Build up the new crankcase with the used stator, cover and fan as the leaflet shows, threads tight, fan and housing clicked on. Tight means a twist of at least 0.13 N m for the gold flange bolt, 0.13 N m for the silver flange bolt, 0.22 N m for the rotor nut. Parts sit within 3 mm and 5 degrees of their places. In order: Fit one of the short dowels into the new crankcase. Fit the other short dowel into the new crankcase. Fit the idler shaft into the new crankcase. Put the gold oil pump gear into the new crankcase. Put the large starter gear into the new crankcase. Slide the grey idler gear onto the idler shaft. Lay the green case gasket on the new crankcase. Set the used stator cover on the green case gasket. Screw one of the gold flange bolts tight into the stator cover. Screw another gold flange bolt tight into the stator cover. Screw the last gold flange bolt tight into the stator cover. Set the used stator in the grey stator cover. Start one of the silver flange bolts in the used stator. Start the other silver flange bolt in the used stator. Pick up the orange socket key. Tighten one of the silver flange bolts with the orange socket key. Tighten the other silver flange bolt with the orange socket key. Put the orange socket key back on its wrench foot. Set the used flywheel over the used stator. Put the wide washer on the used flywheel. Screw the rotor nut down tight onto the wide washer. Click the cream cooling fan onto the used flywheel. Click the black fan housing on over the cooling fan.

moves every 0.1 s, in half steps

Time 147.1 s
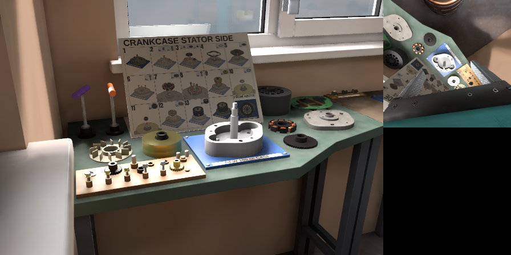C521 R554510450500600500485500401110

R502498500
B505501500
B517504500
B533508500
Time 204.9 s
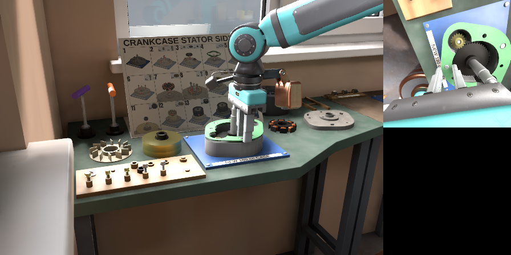C521 R533585450500600500470500595024

R502508500
hold
hold
R502502500500500500512
hold
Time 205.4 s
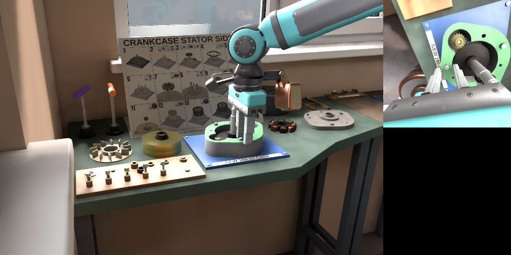C521 R533585450500600500470500595036

hold
hold
R502488498
R502476498
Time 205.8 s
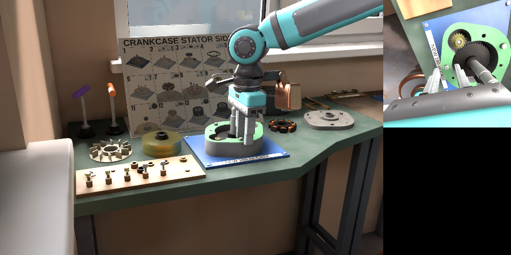C521 R533585450500600500470500595036

R510464484
R524462458
R545466424500500500540
R562476393
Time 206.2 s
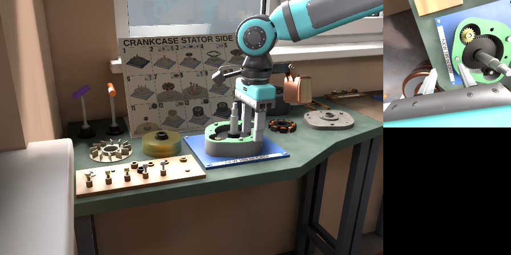C521 R538579442500600500470500595062

R572486377
R579494374
R582498390
R584500420498498500500
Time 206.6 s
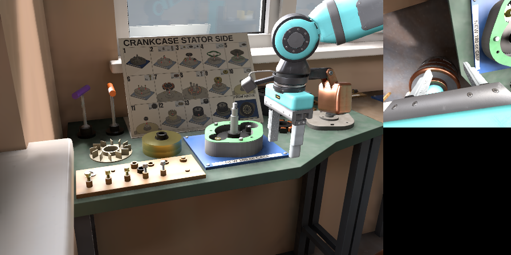C521 R551578421500600500470500595076

R585500462
R584500509
R580500556
R576502595
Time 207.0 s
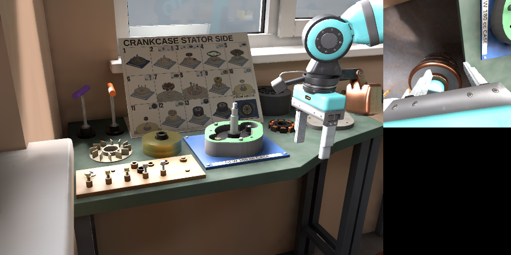C521 R566578423499600499469500595076

R572500620
R570500635
R567500639
R567500641
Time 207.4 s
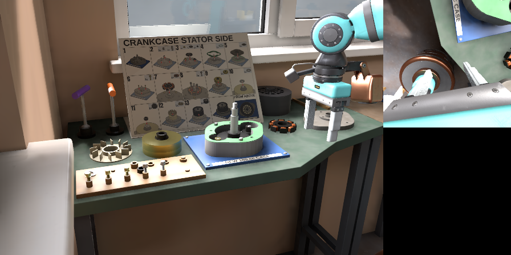C521 R578579447499600498469501595076

R567500643
R569500643
R569500643504498497500
R569500641
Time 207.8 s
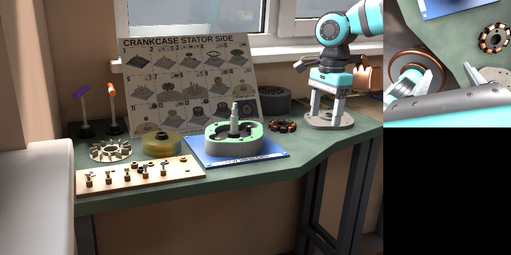C521 R590579472499600498469501595076

R567502643
R567500643
R567504643
R567506641
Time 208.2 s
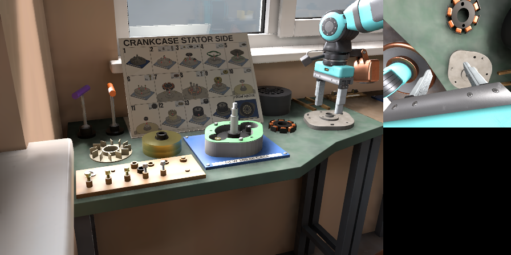C521 R601580497500600499468501595076

R561512626
R550520599
R533520566
R518514534
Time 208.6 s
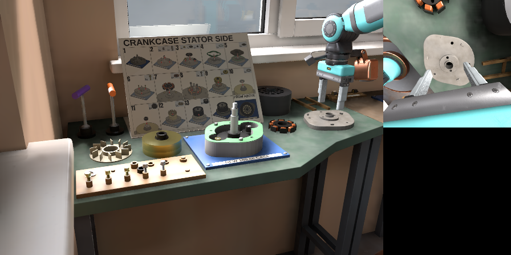C521 R609583513500600499468501595076

hold
R502498502502500500500
hold
hold
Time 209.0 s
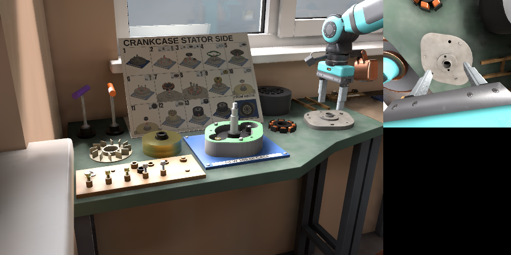C521 R610583514500600500468500595076

R502522498
R502542498
R502554498
R502544498
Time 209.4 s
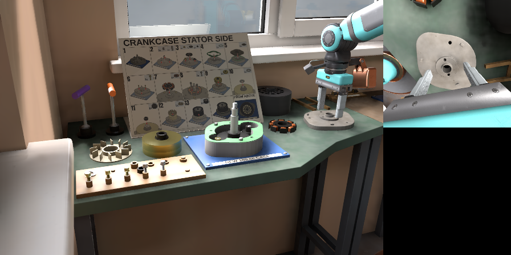C521 R610591514500600500468500595076

R502526498
hold
hold
hold
R500498498500500500460
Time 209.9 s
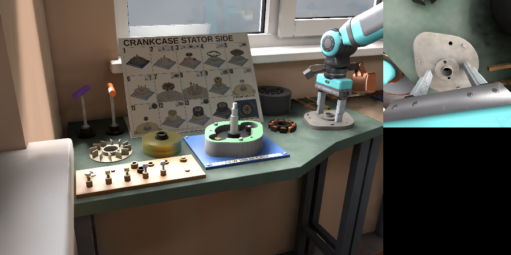C521 R610593514500600500468500595076

R500498498500500500460
R502498498500500500460
R502498500500500500460
R502498500500500500490
R502498500500500500490
R502498500500500500490
hold
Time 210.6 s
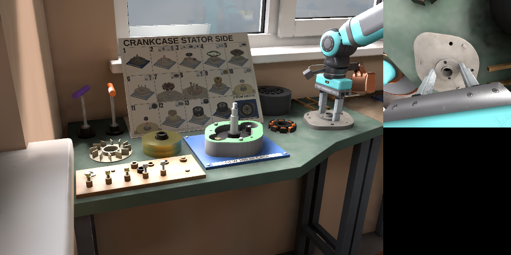C521 R610593514500600500468500595057

hold
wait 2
R502482498
R501464492
R496438472
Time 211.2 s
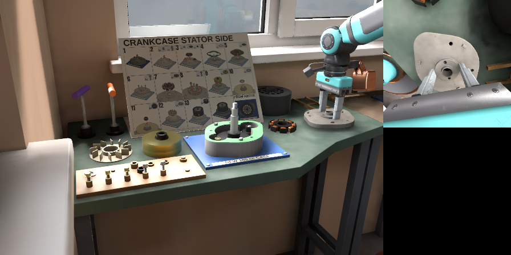C521 R610591514500600499468501595057

R489418445
R481406418502500502500
R470410403
R446422401
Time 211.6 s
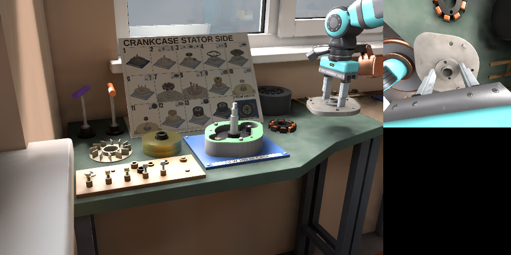C521 R606576500500600500469500595056

R420434407
R394444420498502500500
R378450430
R367458438
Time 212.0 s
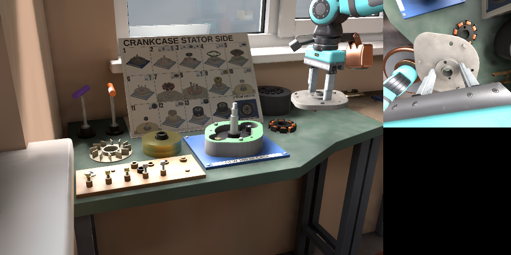C521 R587567486501600500470500595056

R360462445
R358466448
R358466450500500502500
R358466450
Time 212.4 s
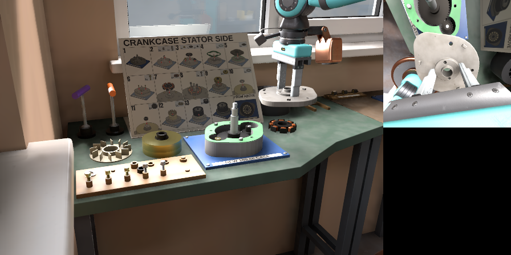C521 R561562477500600500470500595056

R358466450
R358470450
R363474453
R386488459500502500500
